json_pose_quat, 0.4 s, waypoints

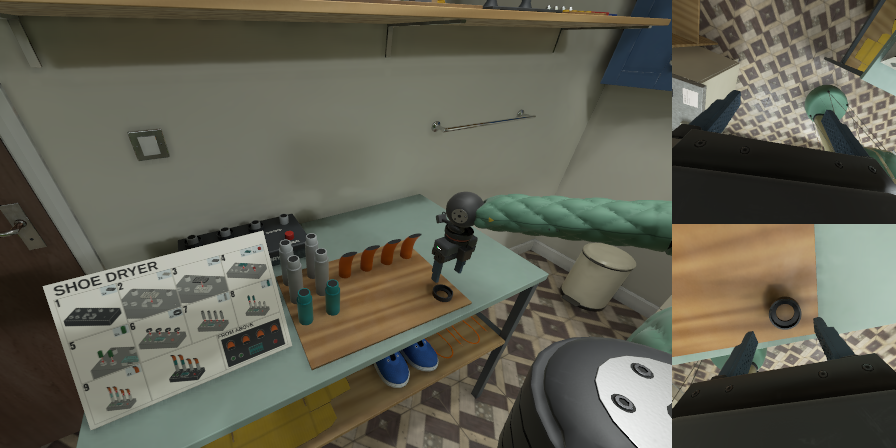R 447 -671 96, 0 0 -100, -16 -99 0, 76. L 527 692 540, 0 0 -100, 0 -100 0, 110. Base. Head -35 33. Camera 127 -52 660, 68 -49 -54, -58 -81 0
{"right": {"position": [0.447, -0.671, 0.096], "rotation": [0.001, -0.997, 0.082, 0.000], "gripper": 0.076}, "left": {"position": [0.527, 0.692, 0.540], "rotation": [0.001, 1.000, 0.000, -0.001], "gripper": 0.110}, "base": [0.000, 0.000, 0.000], "head": [-0.619, 0.570]}

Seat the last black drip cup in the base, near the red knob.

{"right": {"position": [0.445, -0.671, 0.023], "rotation": [0.000, -0.997, 0.082, 0.000]}, "left": {"position": [0.527, 0.691, 0.540]}, "base": [0.000, 0.000, -0.001], "head": [-0.618, 0.570]}
